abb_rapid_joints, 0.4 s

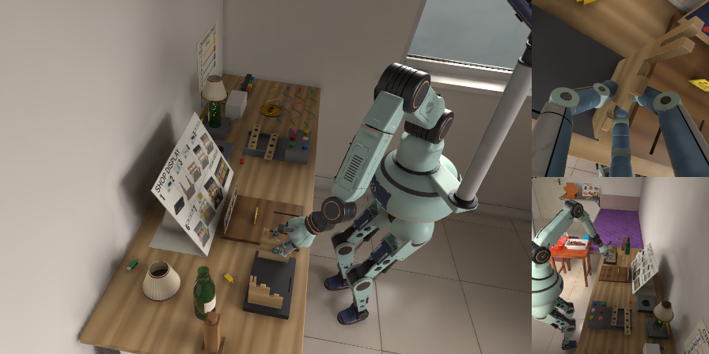R joints -33 43 104 95 -32 42, 533 221 82, 55 -22 -80, -37 -93 0, 0, tips 0 -11 146, 4 4 145, -6 5 145. Torso joints 291. Base. Camera 793 870 971, -22 -72 -66, -97 22 9
MoveAbsJ [-33.2,43.3,104.0,94.5,-32.4,41.6], vmax, fine, tool0;
g_MoveTo 0.5;
Set_thumb [0.0,-11.4,146.0];
Set_index [4.2,4.3,145.4];
Set_middle [-5.7,4.5,144.6];
Set_torso [290.8];
Set_base [0.0,0.0,0.0];

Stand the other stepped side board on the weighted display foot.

MoveAbsJ [-32.7,44.3,103.7,93.1,-31.7,42.9], vmax, fine, tool0;
g_MoveTo 24.5;
Set_thumb [0.0,12.4,130.5];
Set_index [-21.7,-12.8,120.6];
Set_middle [20.2,-11.5,122.0];
Set_base [-0.1,0.2,0.0];
